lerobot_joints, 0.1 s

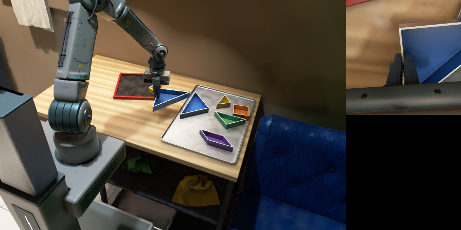R joints -15 31 -37 116 28 42 -54, 491 -111 102, 0 0 -100, 26 -97 0, 3. Torso joints 507. Base. Camera -472 -555 834, 73 27 -63, 38 -92 4
{"j1.pos": -15.5, "j2.pos": 31.3, "j3.pos": -37.1, "j4.pos": 116.3, "j5.pos": 28.1, "j6.pos": 41.5, "j7.pos": -54.4, "grip.pos": 3, "t1.pos": 506.6, "forward.pos": 0.0, "left.pos": 0.0, "turn_left.pos": 0.0}

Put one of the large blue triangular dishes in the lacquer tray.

{"j1.pos": -24.7, "j2.pos": 34.5, "j3.pos": -39.6, "j4.pos": 112.2, "j5.pos": 31.3, "j6.pos": 44.3, "j7.pos": -36.7, "grip.pos": 0, "t1.pos": 507.0, "forward.pos": 0.0, "left.pos": 0.0, "turn_left.pos": 0.0}
